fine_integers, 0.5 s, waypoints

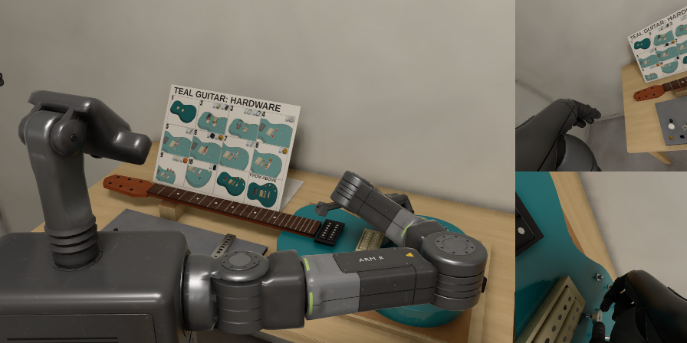R 437 -573 69, -17 -52 -83, 91 -40 6, 7, tips 17 31 107, 18 61 108, 7 44 67, -10 41 59, -22 40 54. L 389 268 460, 1 -1 -100, -100 0 -1, 96, tips 15 12 123, 21 -106 124, 4 -106 125, -13 -107 122, -28 -104 102. Base. Camera -529 -263 817, 86 2 -51, 1 -100 -2
43672,-57292,6853,22781,14549,-6299,675,1733,3098,10683,1787,6144,10797,666,4404,6691,-997,4148,5927,-2171,4022,5394,38901,26799,46032,22200,-22214,149,9600,1502,1199,12308,2111,-10567,12423,402,-10621,12529,-1256,-10689,12155,-2816,-10438,10222,0,0,0

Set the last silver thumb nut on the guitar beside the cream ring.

43742,-57611,6846,22792,14542,-6313,0,1759,3455,10474,1887,5599,10548,666,4404,6435,-997,4248,5777,-2171,4122,5244,38891,26853,46026,22198,-22213,157,9600,1502,1196,12309,2111,-10564,12424,402,-10618,12530,-1256,-10691,12154,-2816,-10436,10223,-2,-2,-2
